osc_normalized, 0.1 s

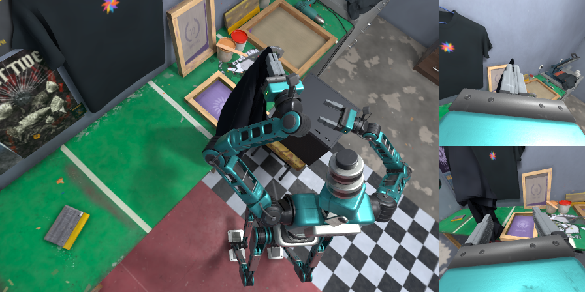R 449 -54 364, 47 88 -3, 88 -47 0, 84. L 402 293 714, 98 18 0, 18 -98 0, 2. Camera -128 555 1319, 39 -15 -91, -5 -99 14

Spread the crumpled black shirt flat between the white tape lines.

[0.000, 0.000, 0.000, 0.000, 0.000, 0.000, -0.79, 0.000, 0.000, 0.000, 0.000, 0.000, 0.000, 0.99]
